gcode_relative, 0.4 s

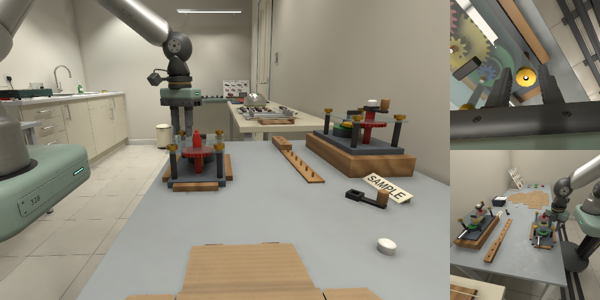R 367 262 896, 0 0 -100, -85 53 0, 33. Base. Camera 451 -409 1029, 5 96 -28, 100 -6 -1

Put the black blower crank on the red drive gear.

G91 G1 X7.5 Y-4.7 Z22.2 A0.0 B0.0 C1.4 S42.5
